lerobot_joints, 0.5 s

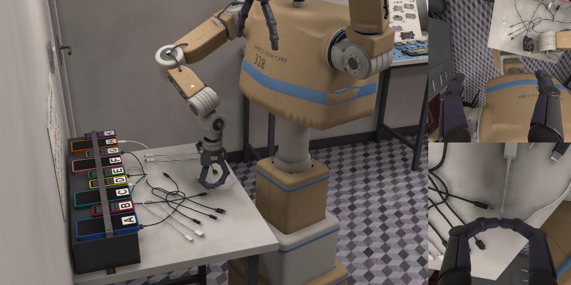R joints 70 3 -111 96 -67 -22 -2, 259 -77 25, -1 3 -100, -100 -7 0, 0, tips 0 -8 130, 0 7 131. L joints 170 6 -117 94 -74 77 -101, 255 126 559, 0 0 -100, 0 -100 0, 126, tips 0 75 146, 0 -74 147. Torso joints 617. Base. Camera 975 1108 870, -46 -77 -44, -85 52 -2
{"right_j1.pos": 70.3, "right_j2.pos": 3.5, "right_j3.pos": -111.5, "right_j4.pos": 96.1, "right_j5.pos": -67.5, "right_j6.pos": -22.1, "right_j7.pos": -2.2, "right_grip.pos": 0, "right_thumb_x.pos": 0.0, "right_thumb_y.pos": -7.9, "right_thumb_z.pos": 130.0, "right_index_x.pos": 0.0, "right_index_y.pos": 6.5, "right_index_z.pos": 130.6, "left_j1.pos": 169.7, "left_j2.pos": 6.4, "left_j3.pos": -117.3, "left_j4.pos": 94.4, "left_j5.pos": -73.6, "left_j6.pos": 77.2, "left_j7.pos": -100.9, "left_grip.pos": 100, "left_thumb_x.pos": 0.0, "left_thumb_y.pos": 74.6, "left_thumb_z.pos": 146.0, "left_index_x.pos": 0.0, "left_index_y.pos": -74.0, "left_index_z.pos": 146.6, "t1.pos": 617.2, "forward.pos": 0.0, "left.pos": 0.0, "turn_left.pos": 0.0}

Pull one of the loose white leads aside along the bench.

{"right_j1.pos": 67.4, "right_j2.pos": -2.1, "right_j3.pos": -112.8, "right_j4.pos": 90.2, "right_j5.pos": -65.7, "right_j6.pos": -23.1, "right_j7.pos": -5.2, "right_grip.pos": 0, "right_thumb_x.pos": 0.0, "right_thumb_y.pos": -11.9, "right_thumb_z.pos": 130.0, "right_index_x.pos": 0.0, "right_index_y.pos": 10.5, "right_index_z.pos": 130.5, "left_j1.pos": 169.6, "left_j2.pos": 6.4, "left_j3.pos": -117.3, "left_j4.pos": 94.4, "left_j5.pos": -73.5, "left_j6.pos": 77.1, "left_j7.pos": -100.9, "left_grip.pos": 100, "left_thumb_x.pos": 0.0, "left_thumb_y.pos": 74.6, "left_thumb_z.pos": 146.0, "left_index_x.pos": 0.0, "left_index_y.pos": -74.0, "left_index_z.pos": 146.6, "t1.pos": 617.2, "forward.pos": 0.2, "left.pos": -0.1, "turn_left.pos": 0.0}
